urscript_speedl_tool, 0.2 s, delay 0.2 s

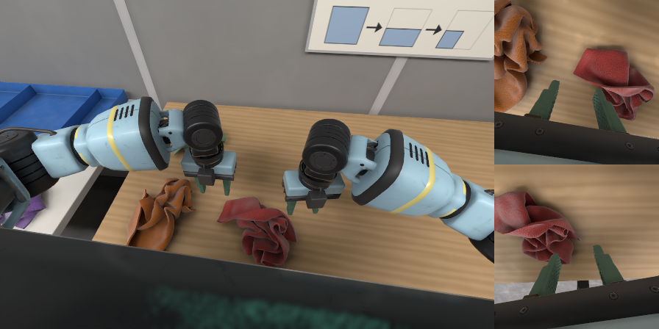R 131 487 272, -1 100 0, 100 1 7, 49. L -81 491 330, 1 100 0, 99 -1 -11, 51. Base. Head 8 50. Camera 1436, 0 77 64, 100 0 0

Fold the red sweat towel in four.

speedl(in_tool([0.000, 0.008, 0.042, 0.22, 0.17, -0.24]), a=5) # right
rq_move(148) # right
speedl(in_tool([-0.016, 0.009, 0.041, 0.12, 0.26, 0.57]), a=5) # left
rq_move(146) # left
set_base([0.000, 0.000, 0.00])
set_head([0.00, 0.00])
